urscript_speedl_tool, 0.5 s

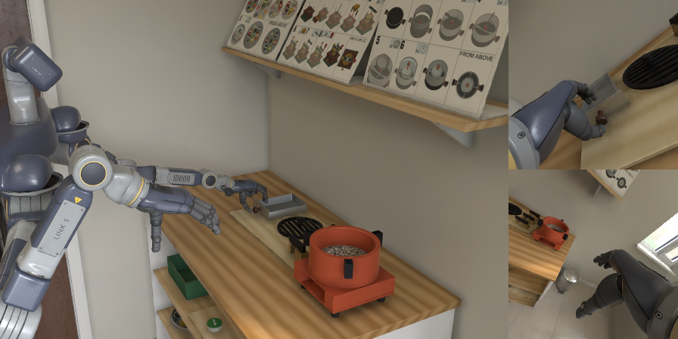R -143 501 956, 21 97 13, 92 -24 32, 96, tips 15 -12 123, 21 106 124, 4 106 125, -13 107 122, -28 104 102. L -1 872 1906, 39 90 19, -81 44 -38, 54, tips 15 -12 124, 24 -81 125, 6 -81 125, -10 -40 66, -22 -39 60. Base. Camera 929, 0 36 93, 100 1 0

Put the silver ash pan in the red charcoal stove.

speedl(in_tool([0.000, 0.000, 0.000, 0.00, 0.00, 0.00]), a=5) # right
rq_move(0) # right
set_thumb([0.000, 0.000, 0.000]) # right
set_index([0.000, 0.000, 0.000]) # right
set_middle([0.000, 0.000, 0.000]) # right
set_ring([0.000, 0.000, 0.000]) # right
set_little([0.000, 0.000, 0.000]) # right
speedl(in_tool([-0.001, 0.009, 0.023, 0.00, 0.00, 0.00]), a=5) # left
rq_move(112) # left
set_thumb([0.000, 0.000, 0.000]) # left
set_index([0.000, 0.000, 0.000]) # left
set_middle([0.000, 0.000, 0.000]) # left
set_ring([0.000, 0.000, 0.000]) # left
set_little([0.000, 0.000, 0.000]) # left
set_base([0.000, 0.000, 0.000])
